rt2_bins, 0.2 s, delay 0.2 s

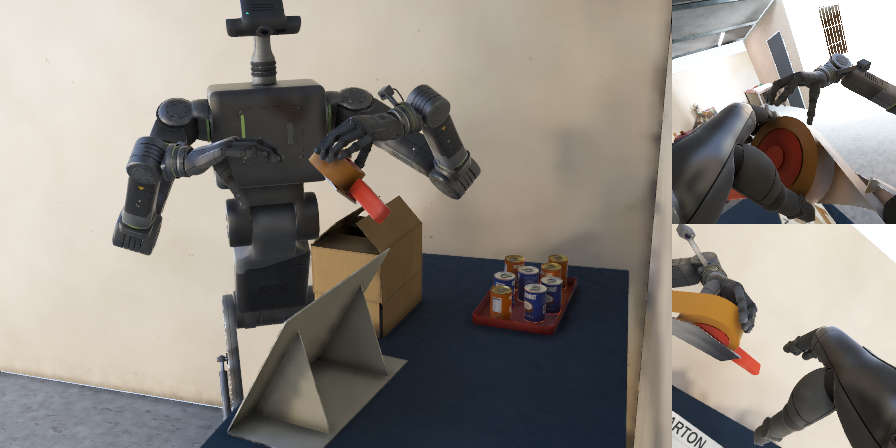R 543 -73 1232, 29 73 -62, 25 56 79, 96, tips 15 -12 123, 20 101 126, 4 107 125, -13 107 122, -28 105 102. L 477 91 1238, -1 -62 -78, -51 68 -53, 96, tips 16 13 122, 21 -108 123, 5 -104 125, -12 -102 122, -28 -98 106. Base. Camera 1990 -203 1592, -94 18 -30, 19 98 -4

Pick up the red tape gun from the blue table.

0 136 130 136 137 116 142 0 128 128 128 128 128 128 128 128 128 128 128 128 128 128 128 125 103 138 117 117 97 17 128 128 128 128 128 128 128 128 128 128 128 128 128 128 128 128 128 128
